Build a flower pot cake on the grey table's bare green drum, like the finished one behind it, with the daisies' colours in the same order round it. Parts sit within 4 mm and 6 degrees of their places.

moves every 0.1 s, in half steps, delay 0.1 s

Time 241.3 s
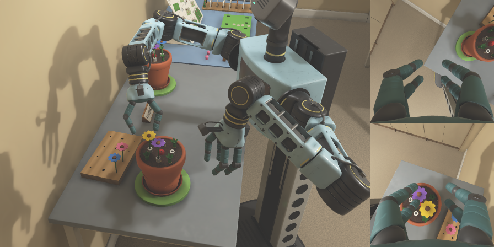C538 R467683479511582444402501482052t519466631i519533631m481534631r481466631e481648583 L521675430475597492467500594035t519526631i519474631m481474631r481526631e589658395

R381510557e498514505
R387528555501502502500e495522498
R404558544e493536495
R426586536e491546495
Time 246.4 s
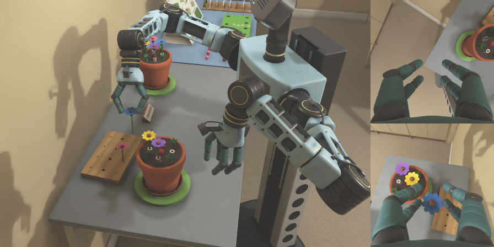C538 R459681501497583444400499504038t519473631i519527631m481529631r481470631e486648603 L521675431475597492467500594035t519526631i519474631m481474631r481526631e589658395

R627458472501530497500
R619466443501528497500
R602492417501526497500e491436418
R584520406501522497500e489442399
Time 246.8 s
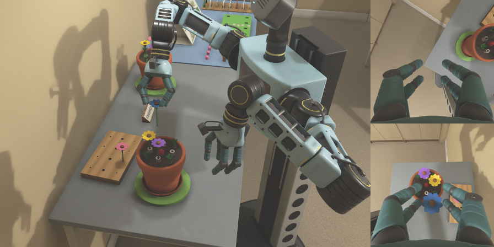C538 R479674499488583445402499521038t519473631i519527631m481529631r481470631e490640604 L521674431475597491467500594035t519526631i519474631m481474631r481526631e589658395

R553548412502518499500
R526562430500512500500
R508550456
hold
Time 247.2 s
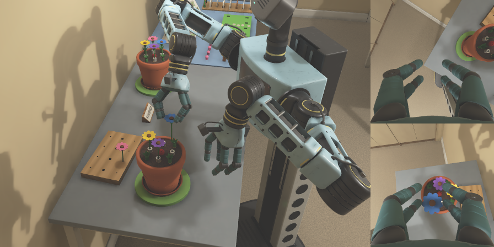C538 R489680484482584449405500533038t519473631i519527631m481529631r481470631e487633588 L521675430475597491467500594035t519526631i519474631m481474631r481526631e588658395

hold
R501502502
hold
hold
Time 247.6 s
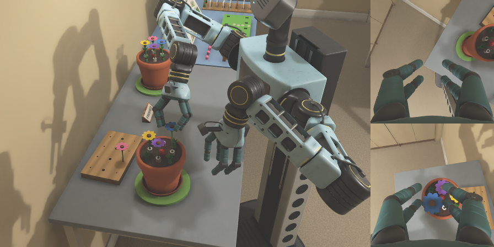C538 R489683481481583448406500533038t519473631i519527631m481529631r481470631e486633585 L521675431475597491467500594035t519526631i519474631m481474631r481526631e589658395

hold
hold
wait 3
R501502502500502500500
R501508502
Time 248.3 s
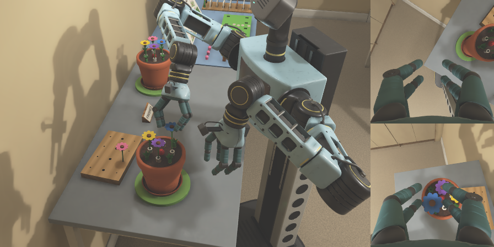C538 R489683481482583448406500533038t519473631i519527631m481529631r481470631e486633585 L521675430475597491467500594035t519526631i519474631m481474631r481526631e589658395

R501514502
R501520502
R502524504
R502526504
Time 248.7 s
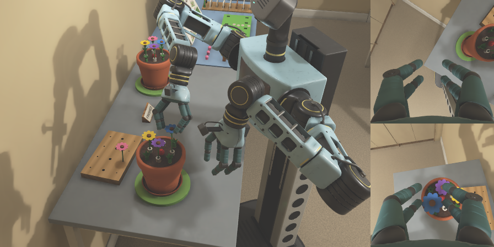C538 R489686481481583448406500534038t519473631i519527631m481529631r481470631e486634585 L521675430475597492467500594035t519526631i519474631m481474631r481526631e589658395

R502528504
R501528502
R501530502
R502528504
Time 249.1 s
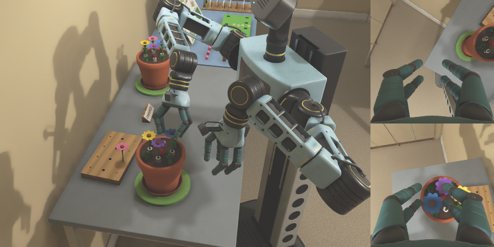C538 R489690481481583448406500534038t519473631i519527631m481529631r481470631e485635585 L521675430475597491467500594035t519526631i519474631m481474631r481526631e589658395

R502520504
hold
hold
hold
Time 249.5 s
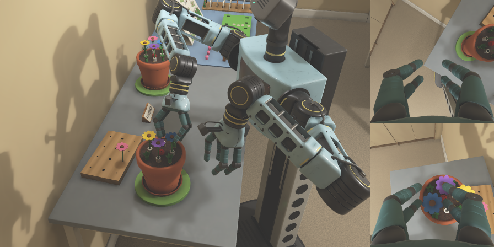C538 R489694481481583448406500534038t519473631i519527631m481529631r481470631e484637584 L521675430475597492467500594035t519526631i519474631m481474631r481526631e589658395

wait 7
Rt500499500r500502500
Rt500497500i500503500m500501500r500499500
Rt500494500i500506500m500503500r500497500
Rt500494500i500507500m500504500r500496500
Rm500504500
hold
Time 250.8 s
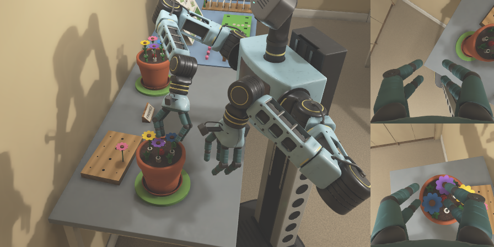C538 R489694481481583448406500534047t519468631i519531631m481531631r481468631e484637584 L521675430475597491467500594035t519526631i519474631m481474631r481526631e589658395

Rt500499500
hold
R501490502
R501472502
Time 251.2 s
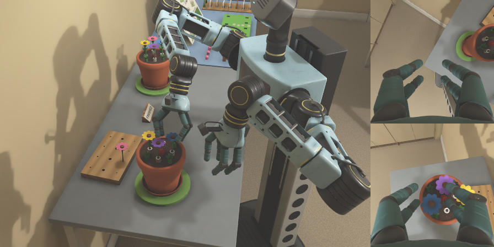C538 R489694481481583448406500534051t519466631i519534631m481534631r481467631e484637584 L521675430475597491467500594035t519526631i519474631m481474631r481526631e589658395

R501454515
R498442546e516488552
R486454578e521500585
R468480604e524522610
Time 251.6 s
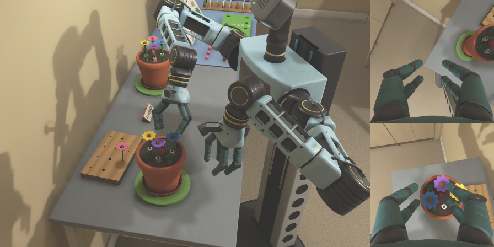C538 R488688483481583448406500534051t519466631i519534631m481534631r481467631e486635587 L521675430475597492467500594035t519526631i519474631m481474631r481526631e589658395

R448512614499500498500e526546618
R435540614
R422558600500500500500
R409568577
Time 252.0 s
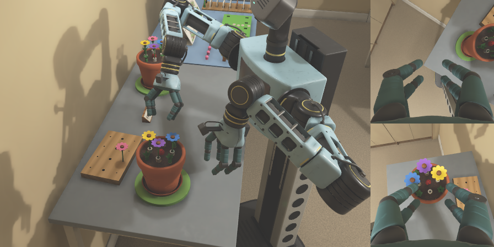C538 R480688503482583447406501534052t519466631i519534631m481534631r481467631e490641606 L521675431475597492467500594035t519526631i519474631m481474631r481526631e589658395

R396572552498502501500
R384572527
R380572509e480528481
R379574494e469520459
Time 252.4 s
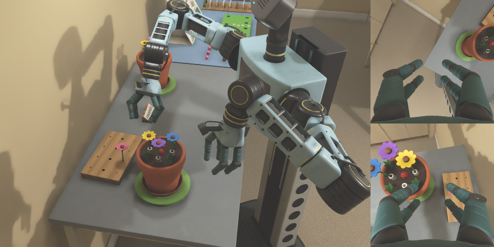C538 R462700511482582446406501534052t519466631i519534631m481534631r481467631e492651615 L521674431475596491467500594035t519526631i519474631m481474631r481526631e589658395

R388574485
R409572477
R436560478
R465538483
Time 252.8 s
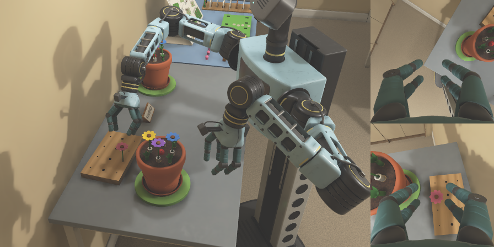C538 R444712508482583447406502534052t519466631i519534631m481534631r481467631e487655608 L521675431475597491467500594035t519526631i519474631m481474631r481526631e589658395

hold
R496504497499500503500
hold
hold
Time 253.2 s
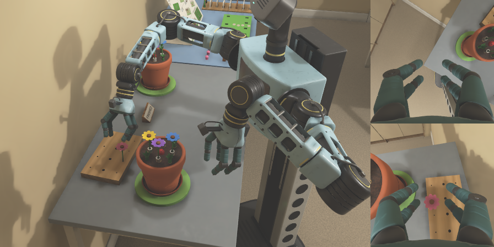C538 R441716507481582446406501534052t519466631i519534631m481534631r481466631e485656604 L521675431475597491467500594035t519526631i519474631m481474631r481526631e589658395

R505520502499502503500t500498500i500502500m500502500r500498500
R508542503
R508552503
R505550502
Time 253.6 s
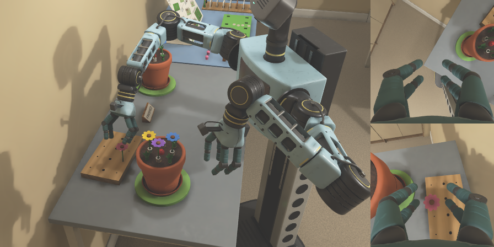C538 R442720507480582446406500535054t519465631i519535631m481535631r481465631e485657604 L521675430475597491467500594035t519526631i519474631m481474631r481526631e589658395

R503540501
R503528501
R503516501
hold
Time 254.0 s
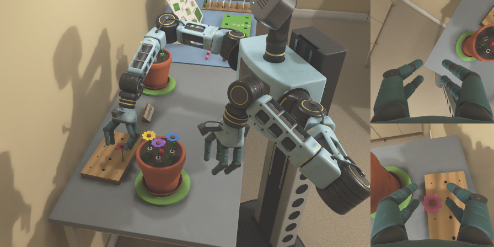C538 R442726507480582446406500535055t519465631i519536631m481536631r481465631e484660603 L521675431475597491467500594035t519526631i519474631m481474631r481526631e589658395

R501502502
hold
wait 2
R501500502t500511500i500489500m500488500r500511500
R501502502t500501500i500498500m500498500r500502500
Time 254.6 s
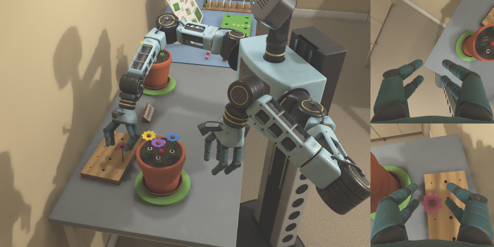C538 R442727507480582446406500535055t519465631i519536631m481536631r481465631e484661603 L521675431475597491467500594035t519526631i519474631m481474631r481526631e589658395

Rt500504500i500496500m500496500r500504500
Rt500505500i500495500m500495500r500505500
Rt500505500i500495500m500495500r500505500
Rt500505500i500495500m500495500r500505500
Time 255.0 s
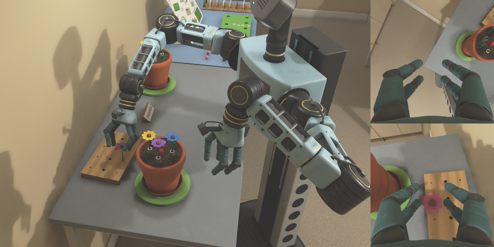C538 R442727507480582446406500535044t519470631i519530631m481530631r481470631e484661603 L521675431475597491467500594035t519526631i519474631m481474631r481526631e589658395

Rt500501500i500499500m500498500r500502500
Rr500502499
hold
R501498502
R501490502
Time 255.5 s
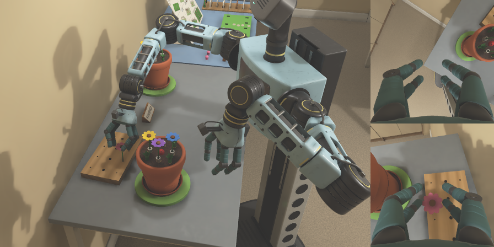C538 R442727507480582446406500535036t519474631i519527631m481529631r481471631e484661603 L521675431475597491467500594035t519526631i519474631m481474631r481526631e589658395

R504478503
R504466503
R505454502500498500500
R512436506e508474512
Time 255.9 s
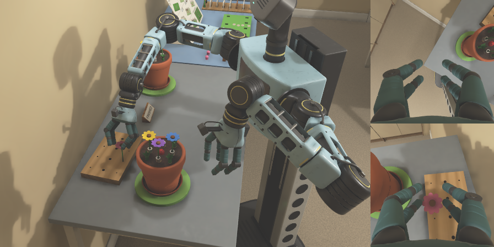C538 R442726507480582446406500535037t519474631i519527631m481529632r481471631e485660604 L521675431475597491467500594035t519526631i519474631m481474631r481526631e589658395

R522416509500496500500e513466518
R542400518500494500500
R563396525500492500500
R584398535501490497500
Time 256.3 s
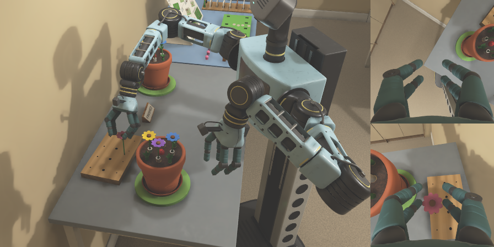C538 R445712508480582446406500534037t519474631i519527631m481529632r481471631e487655607 L521675430475597491467500594035t519526631i519474631m481474631r481526631e589658395

R596406538501488497500
R605410529501488497500
R607414515503486496500
R601414484503486496500e509464500
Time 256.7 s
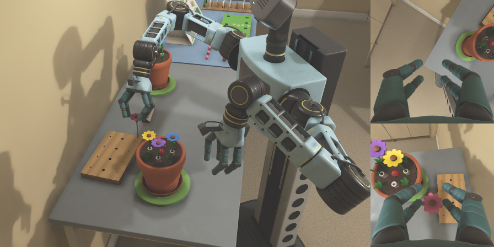C538 R459696514484582445404500528037t519474631i519527631m481529632r481471631e493652616 L521675431475597492467500594035t519526631i519474631m481474631r481526631e589658395

R593416453503488496500e490450465
R582428421502488499500e475440434
R573448403502490499500e467442414
R554484405501492497500e466458412
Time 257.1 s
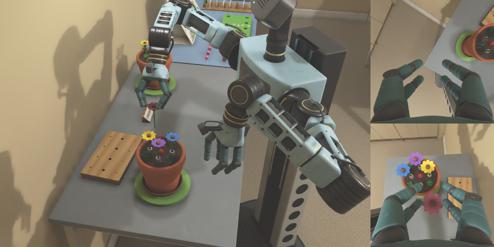C538 R475683508488583445402500522037t519474631i519527631m481529632r481471631e493645613 L521675431475597491467500594035t519526631i519474631m481474631r481526631e588658395

R536516418499494498500
R519524447
hold
hold
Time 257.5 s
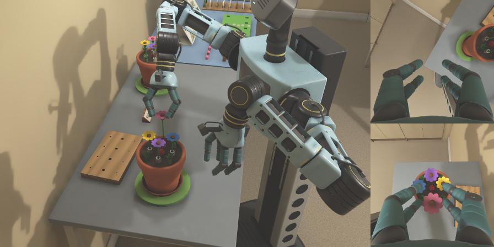C538 R482682493491583446402501518037t519474631i519527631m481529632r481471631e488639600 L521675430475597491467500594035t519526631i519474631m481474631r481526631e589658395

R503502501
R502500504500498500500
R501500502
hold
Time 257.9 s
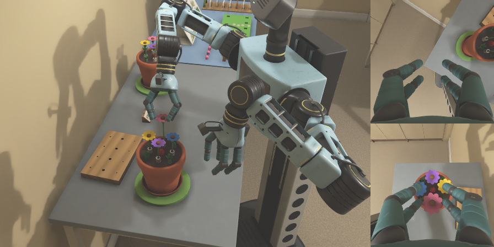C538 R482683492491583445402501517037t519474631i519527631m481529632r481471631e488639599 L521675431475597491467500594035t519526631i519474631m481474631r481526631e589658395

hold
hold
R501504502
R501508502500502500500
R501514502
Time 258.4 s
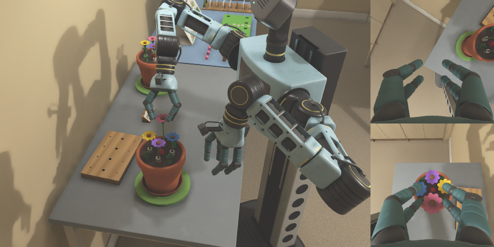C538 R482683492492583445401501517037t519474631i519527631m481529632r481471631e488639599 L521675430475597491467500594035t519526631i519474631m481474631r481526631e589658395

R501518502
R501522502
R501526502
R501528502
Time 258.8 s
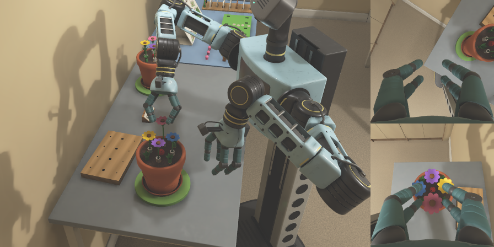C538 R481686492491583445402501518037t519474631i519527631m481529632r481471631e487640599 L521675430475597491467500594035t519526631i519474631m481474631r481526631e589658395

R503530501
R503530501
R504528503
R502518504
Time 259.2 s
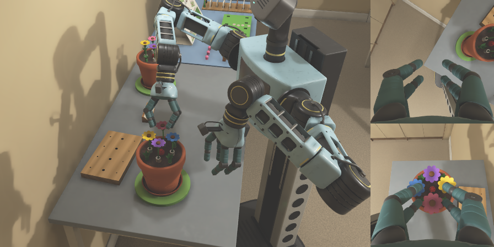C538 R481691492491583445402501518037t519474631i519527631m481529632r481471631e486642599 L521675430475597491467500594035t519526631i519474631m481474631r481526631e589658395

hold
hold
hold
hold
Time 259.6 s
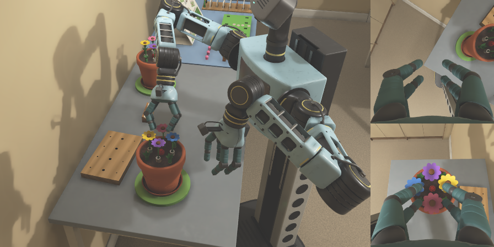C538 R481694492491583445402501518037t519474631i519527631m481529632r481471631e486643599 L521675430475597491467500594035t519526631i519474631m481474631r481526631e589658395

Rt500499500r500502500
Rt500496500i500503500m500501500r500499500
Rt500493500i500506500m500504500r500496500
Rt500493500i500507500m500505500r500495500
R503500501
hold
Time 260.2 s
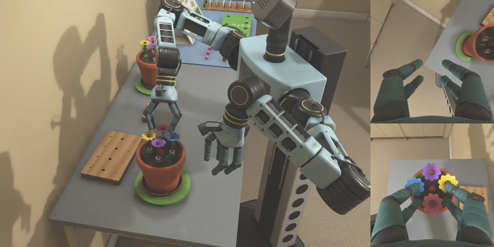C538 R481694492491583445402501518049t519467631i519532631m481533632r481468631e486643599 L521675430475597491467500594035t519526631i519474631m481474631r481526631e589658395

hold
hold
R501488502
R501470502
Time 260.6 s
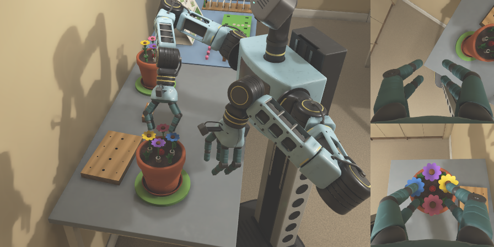C538 R482694492491583445402501518051t519466631i519534631m481534632r481466631e486643599 L521675430475597491467500594035t519526631i519474631m481474631r481526631e589658395

R501450511e511480510
R505438524
R508428540
R510420553
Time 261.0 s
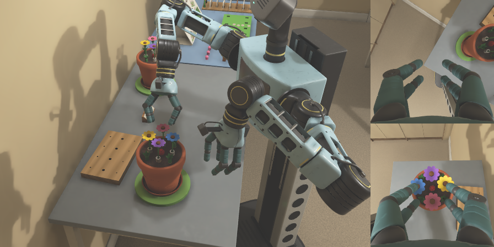C538 R482686494491583445402501518052t519466631i519534631m481534632r481466631e487640600 L521675430475597492467500594035t519526631i519474631m481474631r481526631e589658395

R509420556
R508430554
R507450541
R505472524
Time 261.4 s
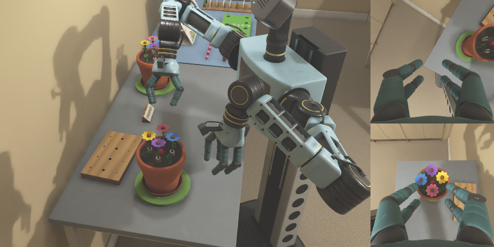C538 R483674503491583445402501518052t519466631i519534631m481534632r481466631e492639608 L521675431475597492467500594035t519526631i519474631m481474631r481526631e589658395

hold
hold
hold
hold
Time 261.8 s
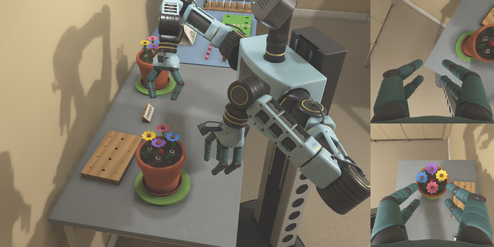C538 R483671504491583445402501518052t519466631i519534631m481534632r481466631e493639610 L521675430475597491467500594035t519526631i519474631m481474631r481526631e589658395

hold
hold
hold
hold
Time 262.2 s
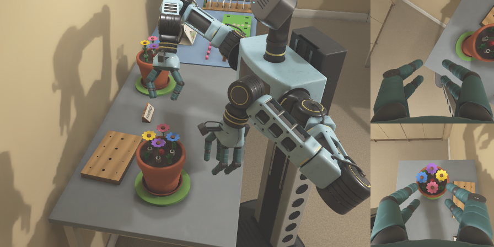C538 R483671505491583445402501518052t519466631i519534631m481534632r481466631e493639610 L521675431475597491467500594035t519526631i519474631m481474631r481526631e589658395

hold
hold
hold
hold
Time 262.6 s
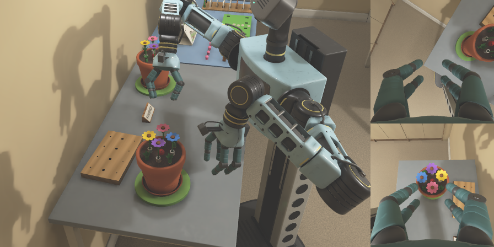C538 R483672505491583445402501518052t519466631i519534631m481534632r481466631e493639610 L521675431475597491467500594035t519526631i519474631m481474631r481526631e589658395

done
